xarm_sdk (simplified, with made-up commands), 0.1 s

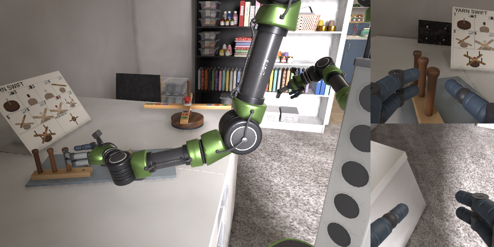R 482 -329 146, 68 -18 -71, -26 -97 0, 59, tips 0 -39 145, 12 37 146, -12 37 146. L 470 680 104, 71 70 -7, 70 -72 0, 32, tips 0 25 145, 12 -24 147, -12 -24 147. Base. Camera -390 728 511, 81 -45 -37, -49 -87 -1
right.set_servo_cartesian([481.8, -329.2, 145.9, -179.9, -45.1, -15.0])
right.set_gripper_position(401)
right.move_thumb(0.0, -39.1, 145.2)
right.move_index(11.5, 37.4, 146.4)
right.move_middle(-11.5, 37.4, 146.4)
left.set_servo_cartesian([470.1, 680.2, 103.7, -179.0, -86.2, 43.2])
left.set_gripper_position(213)
left.move_thumb(0.0, 25.0, 145.0)
left.move_index(11.5, -23.6, 146.5)
left.move_middle(-11.5, -23.8, 146.6)
base.move(0.0, 0.0, 0.0)

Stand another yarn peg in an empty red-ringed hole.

right.set_servo_cartesian([482.0, -328.9, 145.9, -179.9, -45.1, -15.1])
right.set_gripper_position(405)
right.move_thumb(0.0, -39.4, 145.0)
right.move_index(11.5, 37.8, 146.4)
right.move_middle(-11.5, 37.8, 146.4)
left.set_servo_cartesian([485.4, 694.7, 83.6, -179.0, -86.2, 43.3])
left.move_thumb(0.0, 24.2, 145.0)
left.move_index(11.5, -23.3, 146.4)
left.move_middle(-11.5, -23.1, 146.5)
